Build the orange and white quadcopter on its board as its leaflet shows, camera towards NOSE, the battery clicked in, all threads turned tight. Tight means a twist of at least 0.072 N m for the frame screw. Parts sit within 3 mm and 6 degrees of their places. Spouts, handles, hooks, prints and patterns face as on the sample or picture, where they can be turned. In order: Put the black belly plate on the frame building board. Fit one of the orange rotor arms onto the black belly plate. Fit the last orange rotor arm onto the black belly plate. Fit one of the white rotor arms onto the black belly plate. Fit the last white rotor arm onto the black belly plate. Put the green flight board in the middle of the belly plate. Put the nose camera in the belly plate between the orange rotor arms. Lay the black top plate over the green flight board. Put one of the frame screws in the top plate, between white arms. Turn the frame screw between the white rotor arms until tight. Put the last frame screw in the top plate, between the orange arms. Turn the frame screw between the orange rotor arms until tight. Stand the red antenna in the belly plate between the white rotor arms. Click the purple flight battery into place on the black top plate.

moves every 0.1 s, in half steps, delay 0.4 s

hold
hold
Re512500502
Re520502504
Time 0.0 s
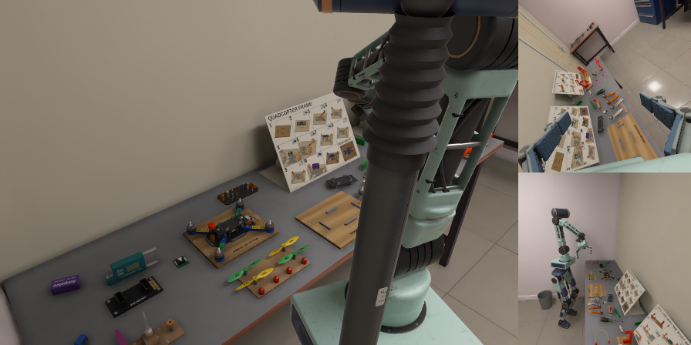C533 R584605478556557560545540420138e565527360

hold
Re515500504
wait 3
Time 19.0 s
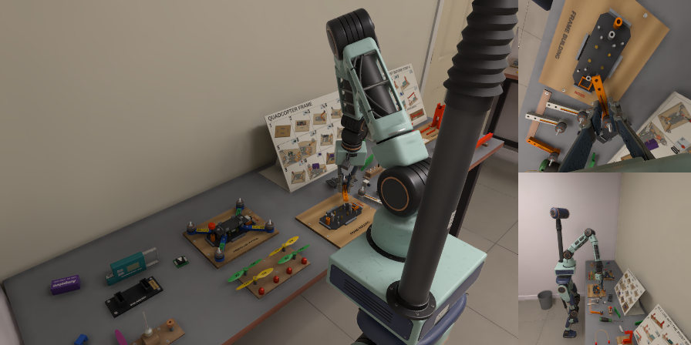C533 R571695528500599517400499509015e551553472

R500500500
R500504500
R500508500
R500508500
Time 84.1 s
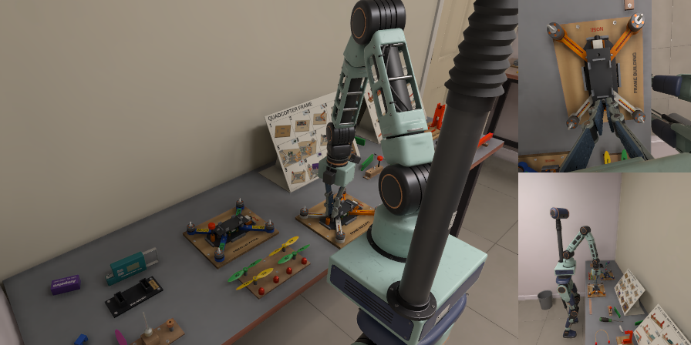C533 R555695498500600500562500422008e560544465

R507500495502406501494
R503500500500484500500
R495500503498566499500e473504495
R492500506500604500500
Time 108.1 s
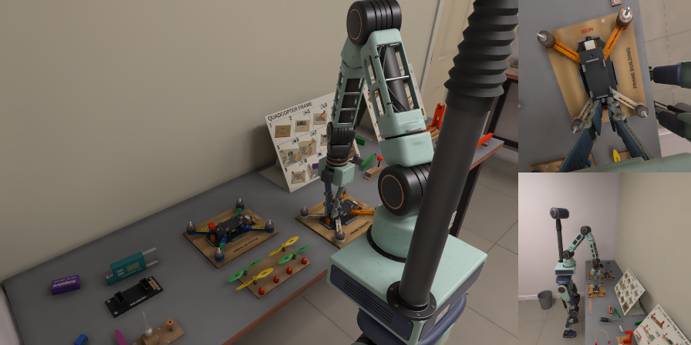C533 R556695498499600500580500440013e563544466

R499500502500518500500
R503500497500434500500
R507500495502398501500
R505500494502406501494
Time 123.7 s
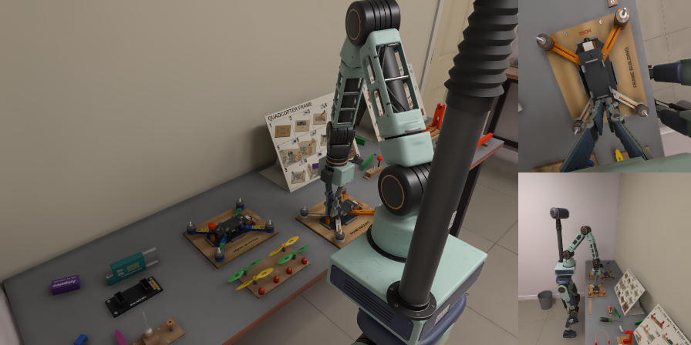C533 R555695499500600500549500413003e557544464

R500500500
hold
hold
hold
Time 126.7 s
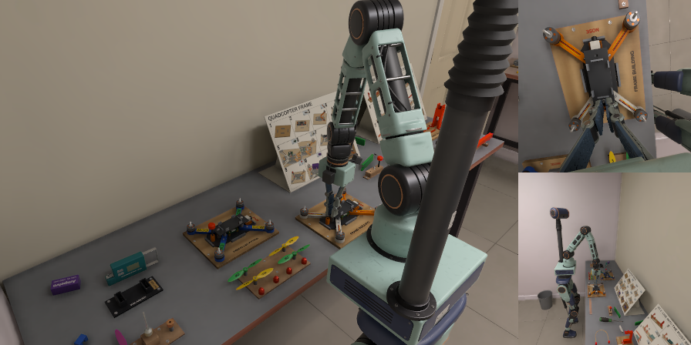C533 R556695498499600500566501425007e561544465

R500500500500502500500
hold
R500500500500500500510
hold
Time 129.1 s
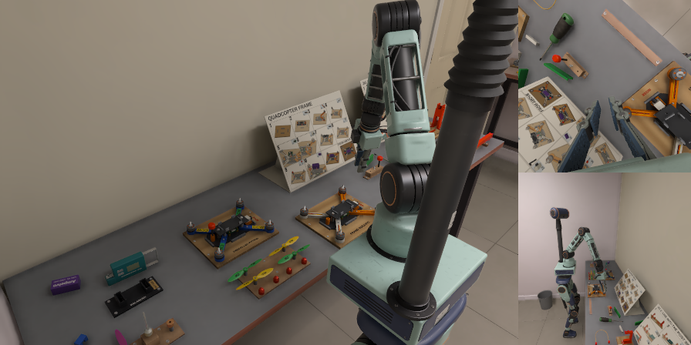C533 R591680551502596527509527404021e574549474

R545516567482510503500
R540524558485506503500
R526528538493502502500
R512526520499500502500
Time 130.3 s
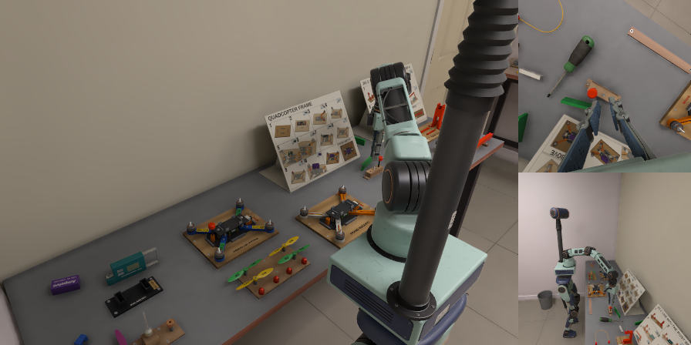C533 R610688578499600500491500400021e586589499

R500542500
R500542500
R500534500
R499522502
R500510500
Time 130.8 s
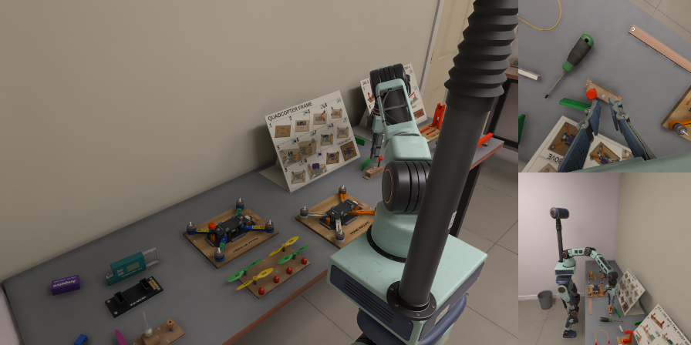C533 R610693578499600500491500400021e586592500

R500504500
R500500500
R500500500500500500485
hold
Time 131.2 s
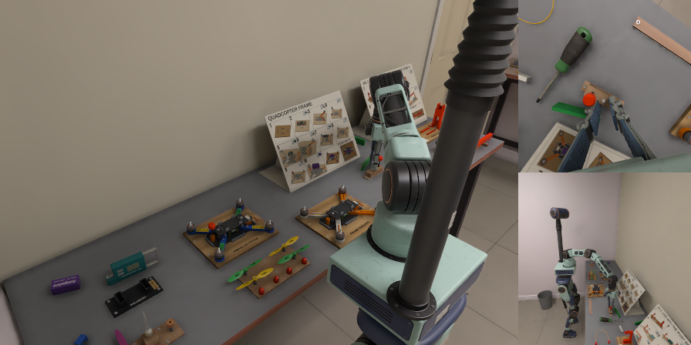C533 R610699579499600500491500400021e587596501

hold
hold
hold
hold
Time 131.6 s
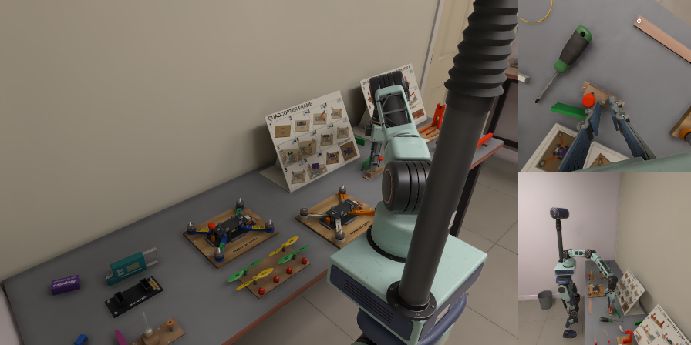C533 R610699579499600500491500400012e587596501

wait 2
R500488500
R498474499500502500500
R497454497503504500500e483460489
R494438492507508498500
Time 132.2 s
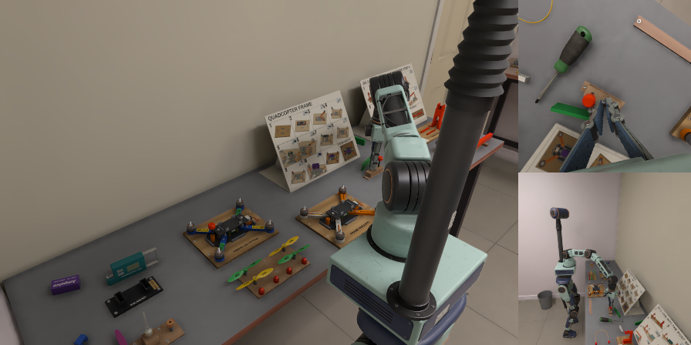C533 R610699579499600500491500400008e587596501

R487430478514524499500
R480434462521540500500
R475448452523550501500
R470464449523558504500
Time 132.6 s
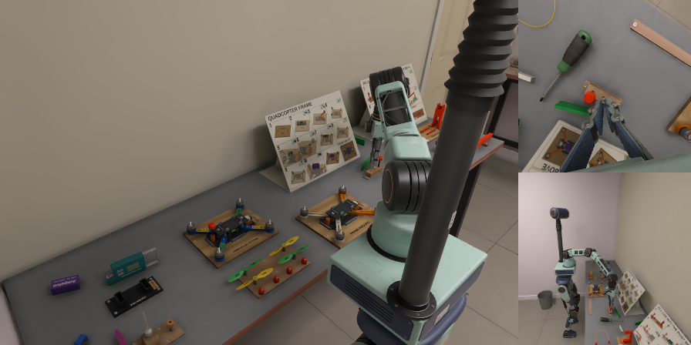C533 R609692578499600502489502401008e584586498

R470480446519562508500
R471486444518562513500
R470492446514562514500
R468496444509562518500e464468465
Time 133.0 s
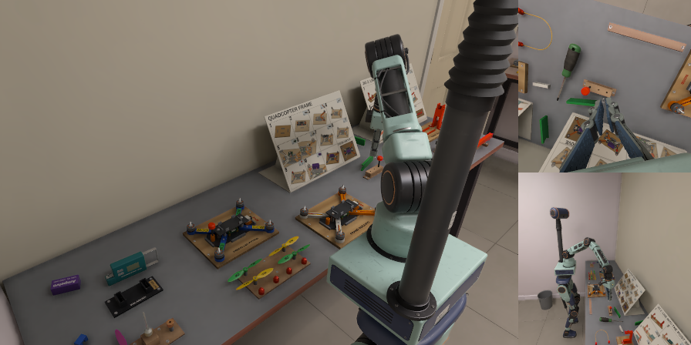C533 R604679570501598518459517411008e574562486

R469498447502560520500
R470500446500562521500
R468500444500564521500
R467500443499564520500
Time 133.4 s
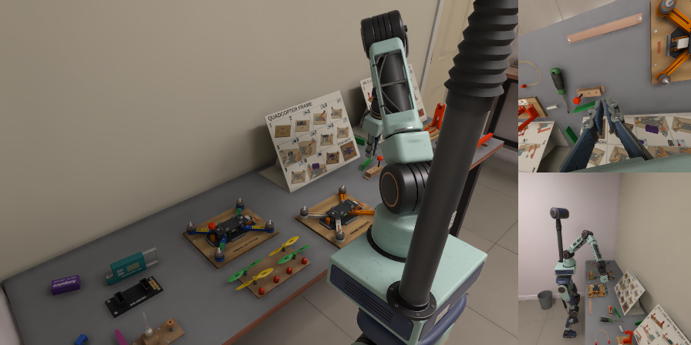C533 R598676558503595530420520443008e568551475

R468502444494562519500
R470504446492562519500
R470506446487562518500
R470506446483562517500
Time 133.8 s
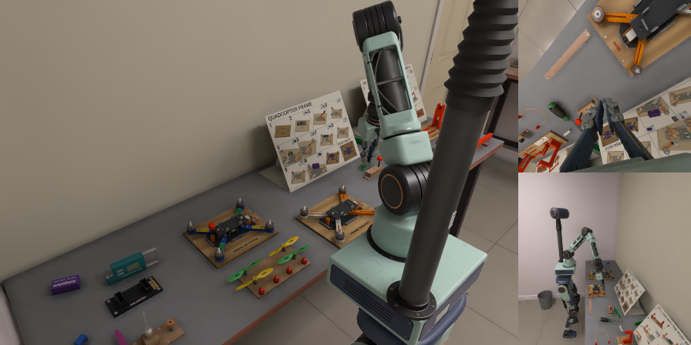C533 R591676545502596529401506487008e561546469

R467512443480562514500
R465518439478562510500
R465534439478554507500e447530507
R468554442481542504500
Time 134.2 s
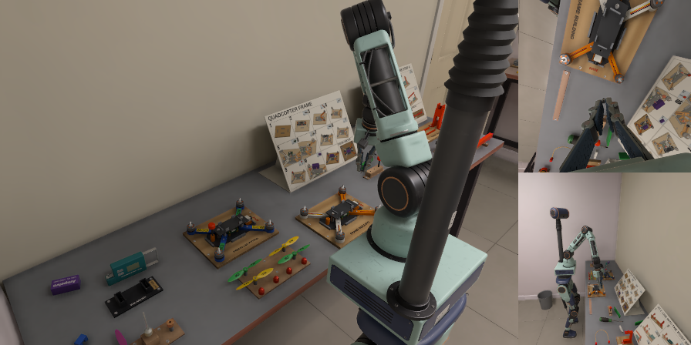C533 R585677533500598521406493534008e553546464

R478556461486526501500
R491546482
R500528497
R501510498500500500500
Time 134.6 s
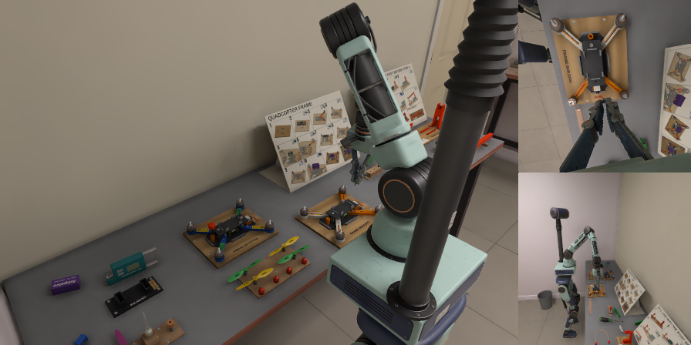C533 R578683519499600505430496571008e542552466

hold
hold
hold
R502504501499500502500
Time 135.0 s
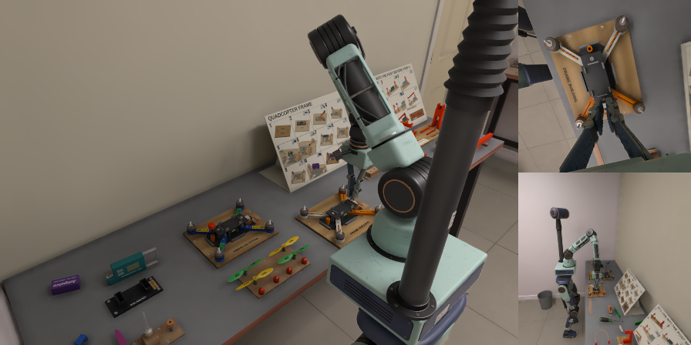C533 R576691516499600500436499577008e541556469

R503508500497500503500
R501508498
R500506500
R500506500
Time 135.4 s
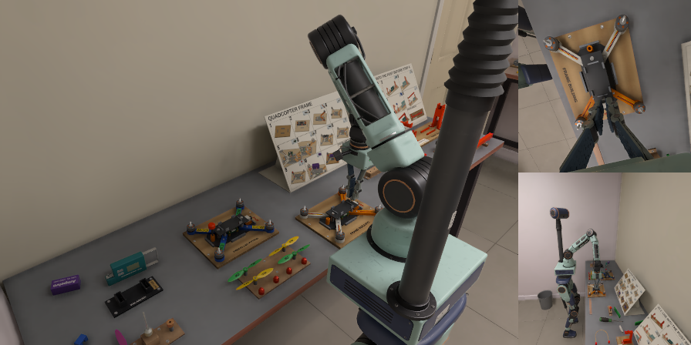C533 R576691515499600500436499577008e541556469

R500508500
R500510500
R500500500
hold
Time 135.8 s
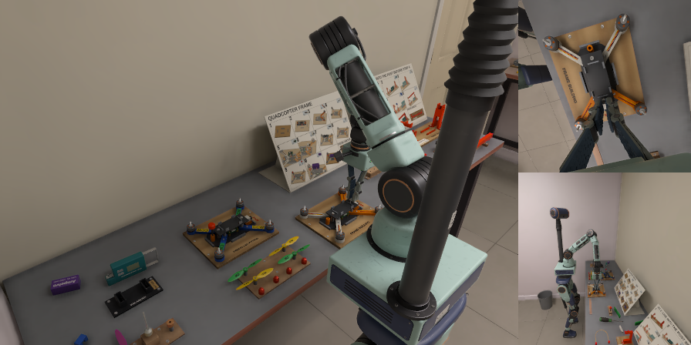C533 R576693515498600499436499577008e542557471

hold
hold
hold
hold
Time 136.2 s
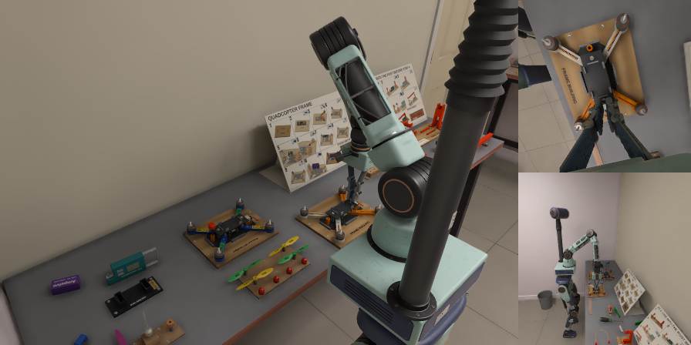C533 R576693516498600499436499577008e542557471

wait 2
R500498500
hold
R500502500
R500506500
R502508501
R502512501
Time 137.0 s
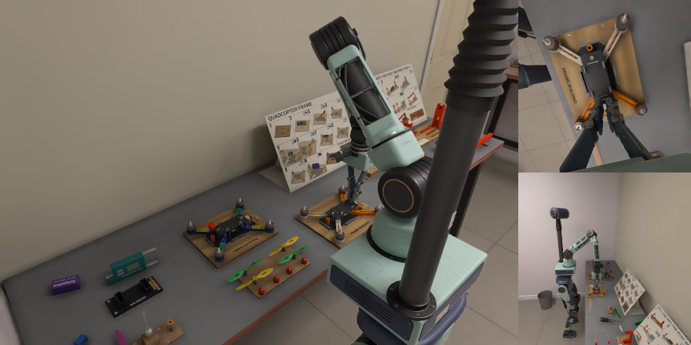C533 R576693515498600499436499577008e542557471

R500500500
R500500500
hold
hold
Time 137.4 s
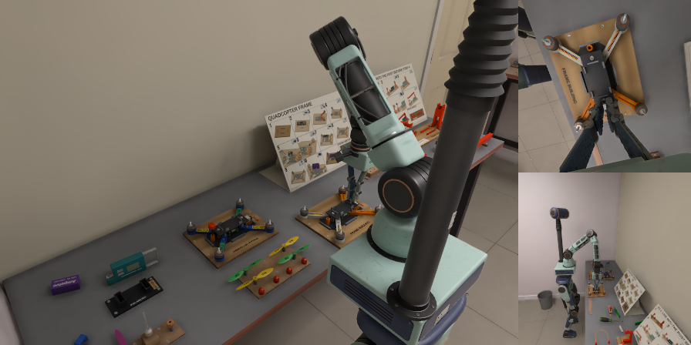C533 R576693515498600499436499577008e542557471

hold
hold
hold
R500498500
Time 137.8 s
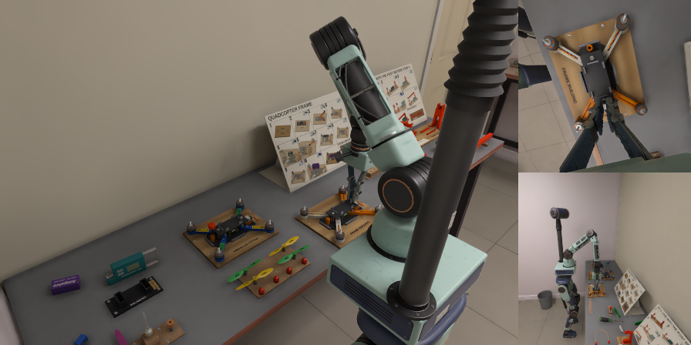C533 R576693515498600499436499577008e542557471

hold
R501500498
R501504498
R500506500
R500508500
R500510500
R500510500
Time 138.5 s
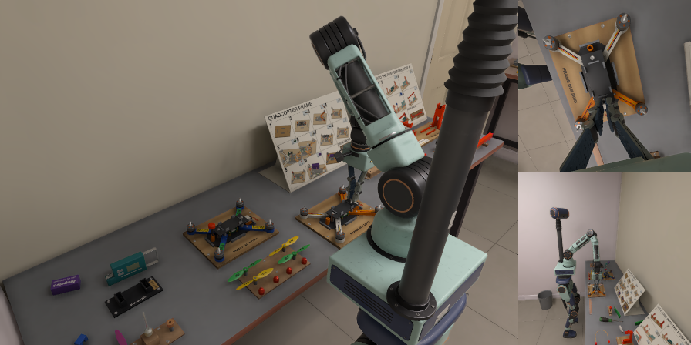C533 R576693515498600499436499577008e542557471

R500508500
R500506500
R500504500
hold
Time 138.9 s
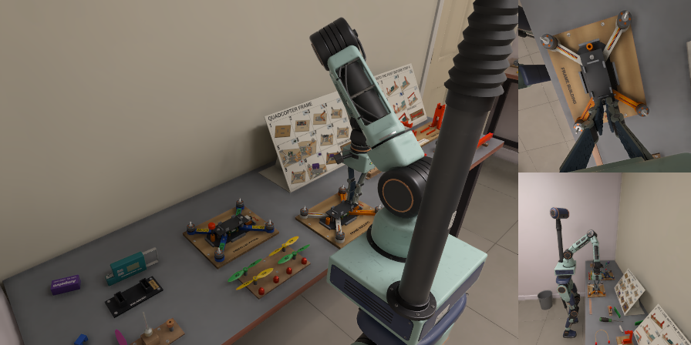C533 R576695515498600499436499577008e542558472

hold
R501502498501528498500
R500500497501546498505
R499500502501500498500
R499500504500444500500
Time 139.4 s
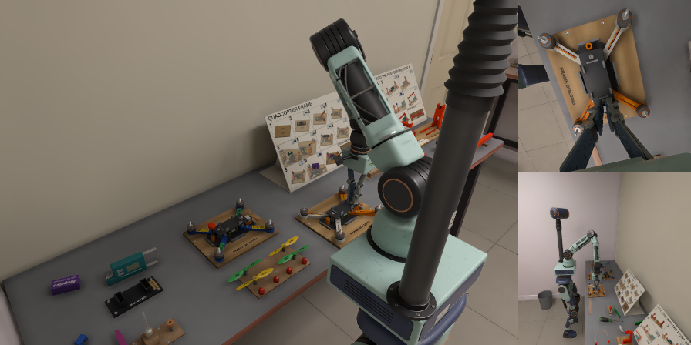C533 R576696515498600499436499577008e542558473

R498500506500418500500e524488502
R498500506500426500494
R500500500500496500500
R504500495500570500500
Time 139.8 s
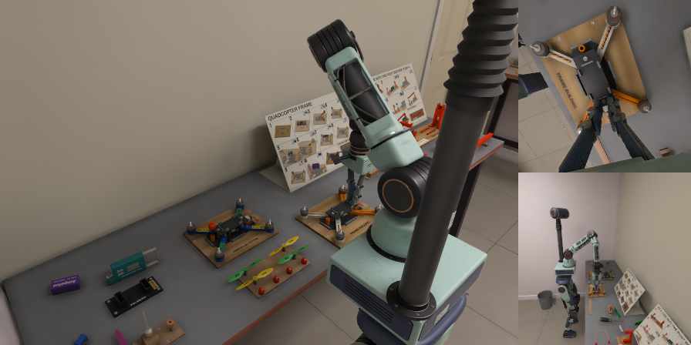C533 R576696516499600500434499576013e542558472

R504500493500604500500
R502500494500594500505e463520497
R501500498500518500500
R499500504501434498500
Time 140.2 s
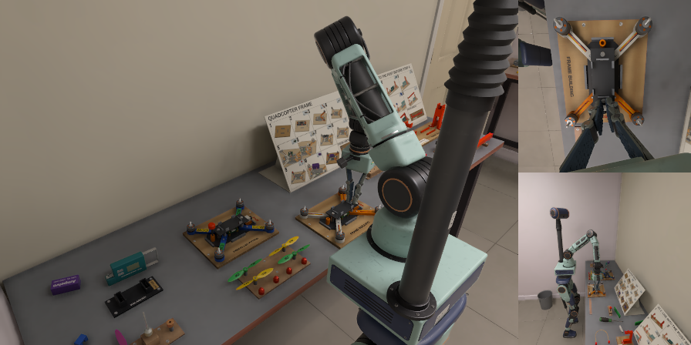C533 R576696516499600500431499572008e543558472

R496500507500396500500
R495500506500406500494
R499500502500484500500
R504500495500566500500e473514498
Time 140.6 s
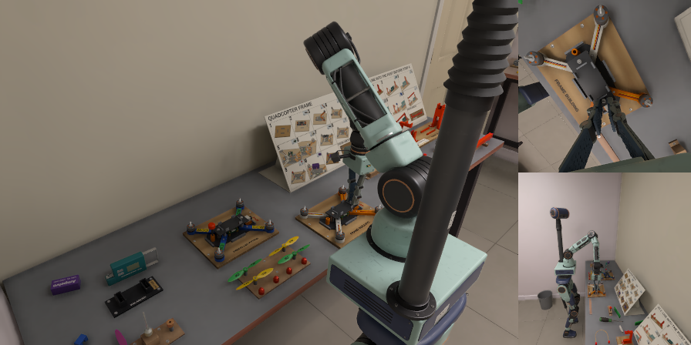C533 R576696515499600500442499582013e541558472

R504500493500604500500
R502500494500594500505
R501500498500518500500
R499500504500434500500
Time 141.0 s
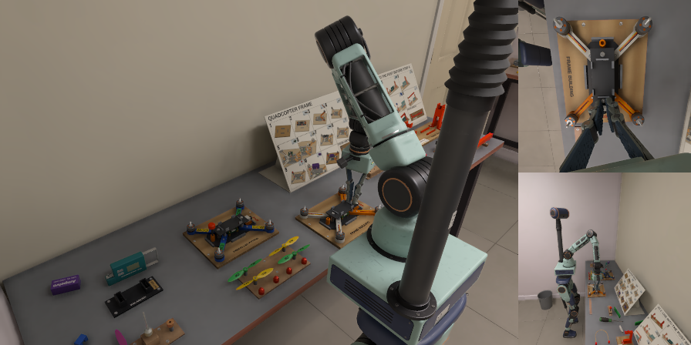C533 R576696516499600500431499572008e542558472

R496500507500398500500e530484502
R495500506500406500494e526486501
R497500500500482500500e503498500
R503500497500564500500
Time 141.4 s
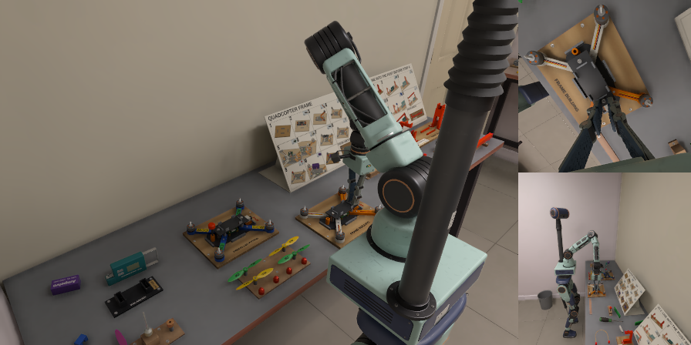C533 R576696515499600500442499582013e541558472

R505500494500604500500
R504500493500594500504
R501500498500516500500
R498500506500434500500e517490501
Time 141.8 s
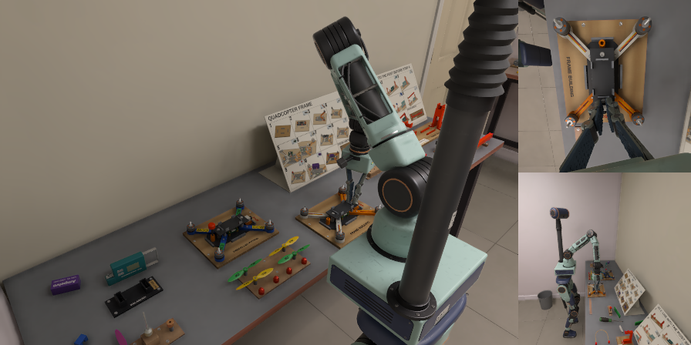C533 R576696516499600500431499572008e542558472

R495500509500396500500
R493500505500404500494
R500500500500484500500
R505500497500566500500
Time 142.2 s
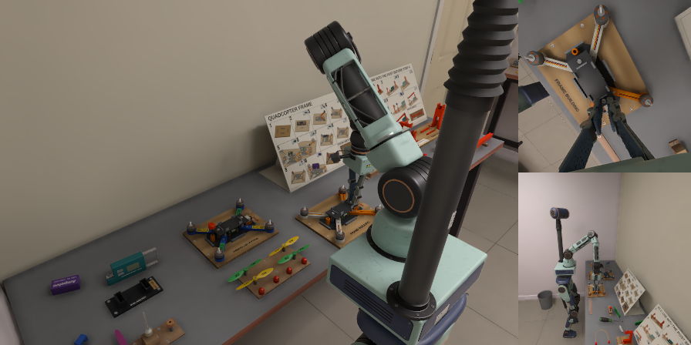C533 R576696516499600500443499582012e541559472

R505500494500604500500e460520498
R502500494500596500505
R498500499500516500500
R497500503500432500500
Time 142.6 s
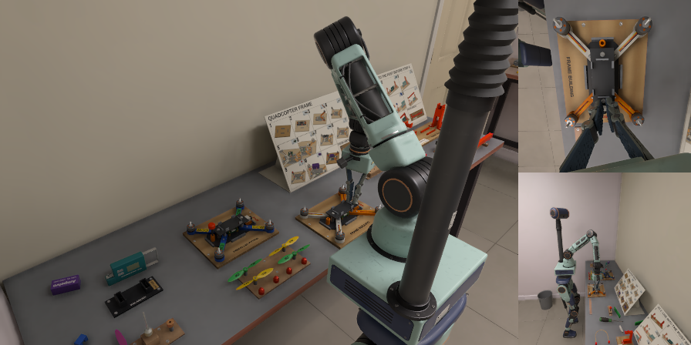C533 R576696516499600500431499572008e543558472

R496500507500396500500
R495500506500406500494
R499500502500484500500e500500500
R504500495500566500500
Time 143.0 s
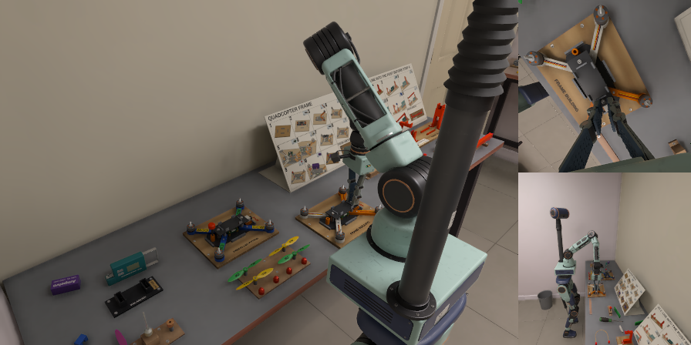C533 R576696515499600500442499582013e541558472

R505500494500604500500
R504500493500596500505
R500500500500516500500
R496500505500432500500e517490501
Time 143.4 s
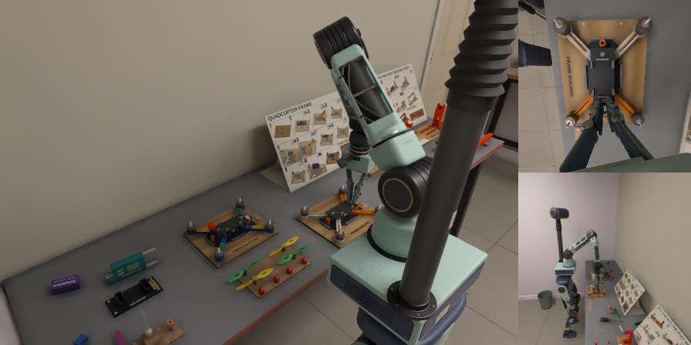C533 R576696516499600500431499572008e542558472

R496500507500396500500
R496500505500406500494
R500500500500484500500
R503500497500566500500
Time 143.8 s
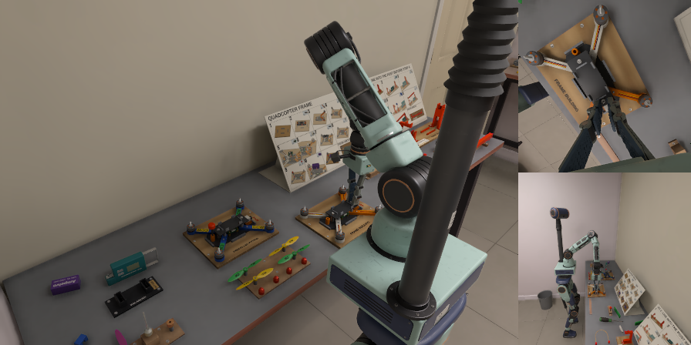C533 R576696516499600500442499582013e540559472

R504500495500602500500e460522498
R502500494500594500505
R501500498500518500500
R499500504500434500500
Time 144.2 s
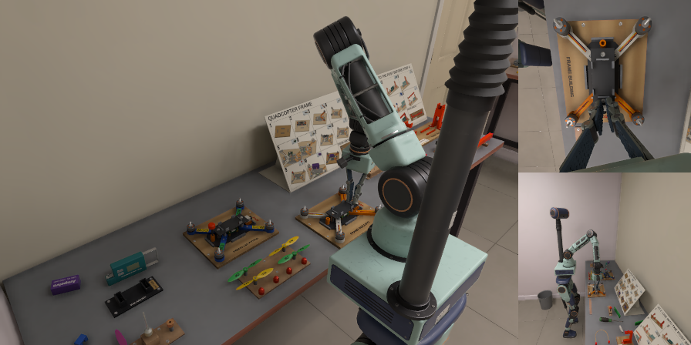C533 R576696516499600500431499573008e542558472

R496500507500396500500
R495500506500404500494
R499500502500482500500e500500500
R504500495500566500500
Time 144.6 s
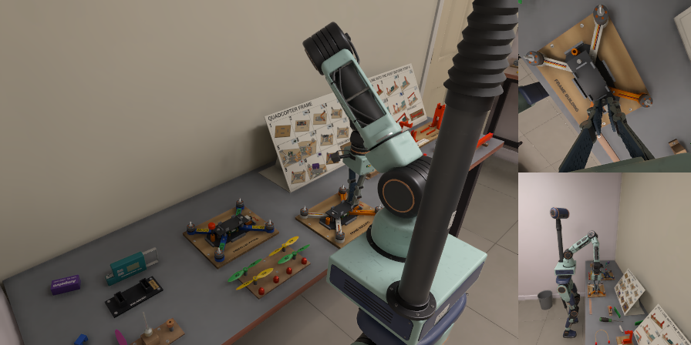C533 R576696515499600500443499582013e540559472

R504500493500604500500
R504500493500596500504
R498500499500516500500
R496500505500434500500e514492502
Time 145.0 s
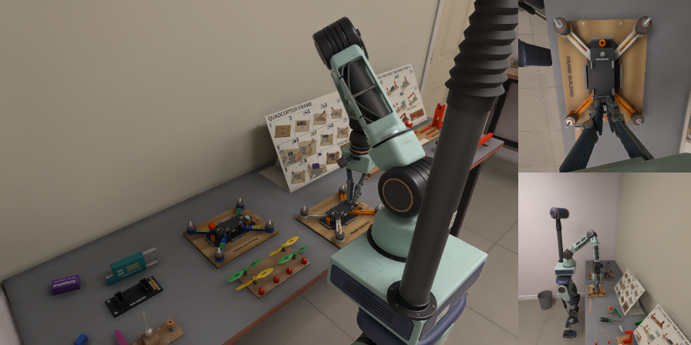C533 R576696516499600500431499572008e542558472

R496500507500398500500
R496500505500406500495
R499500502500482500500
R503500497500564500500
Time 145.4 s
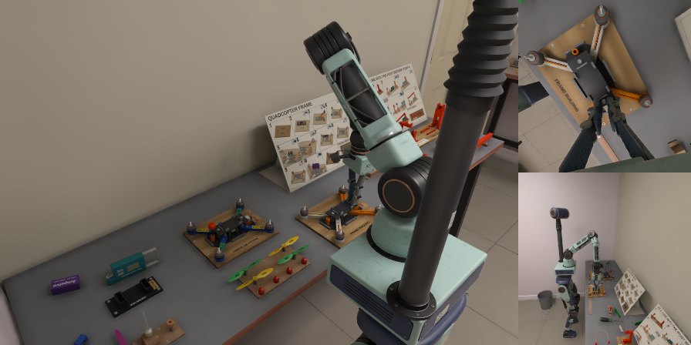C533 R576696515499600500442499582012e540559472

R505500494500592500500
R505500494500584500500
R503500497500552500497
hold
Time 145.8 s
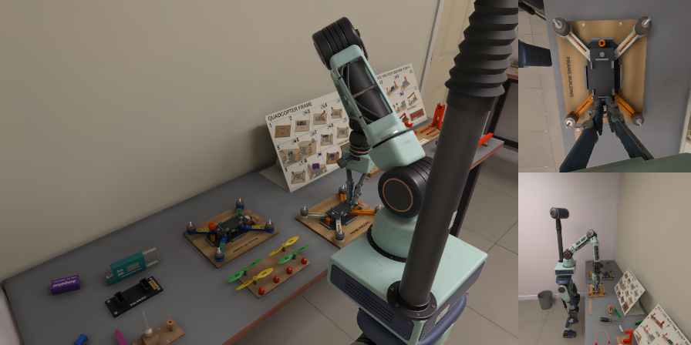C533 R576696516499600500431499572008e542558472

hold
hold
R497500503500464500505e503498500
R498500506500424500500
